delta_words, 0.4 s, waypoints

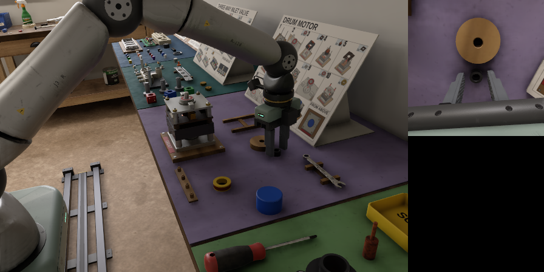R 153 421 727, 0 100 0, 79 0 61, 38. Camera 442, -3 46 89, 100 7 0

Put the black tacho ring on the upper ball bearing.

R down 6 tipaway 0
